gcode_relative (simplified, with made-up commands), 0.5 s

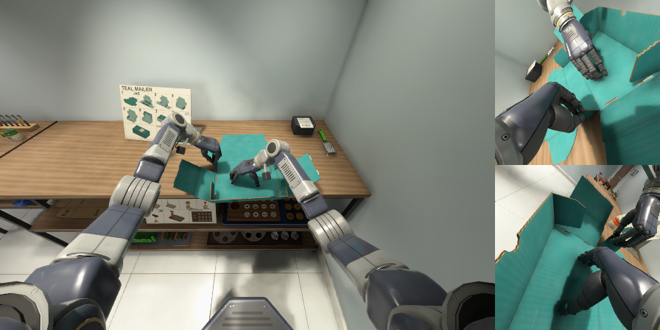R 584 11 15, 3 3 -100, 17 99 3, 96, tips 15 -12 123, 21 104 125, 4 105 125, -13 105 122, -28 103 103. L 675 160 69, 13 1 -99, -10 100 0, 0, tips 15 -39 124, 22 -51 124, 4 -52 125, -13 -51 122, -27 -50 109. Base. Head 0 45. Camera 112 1 596, 71 0 -70, 0 -100 0

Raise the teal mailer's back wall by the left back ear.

T1 G91 G1 X0.0 Y0.0 Z0.0 A0.0 B0.0 C0.0 S85.7
T1 M100 (thumb) -1.9 0.0 0.0
T2 G91 G1 X-34.5 Y-11.3 Z-2.0 A0.8 B-14.9 C-0.1 S0.0
T2 M100 (little) -0.1 0.8 -1.0
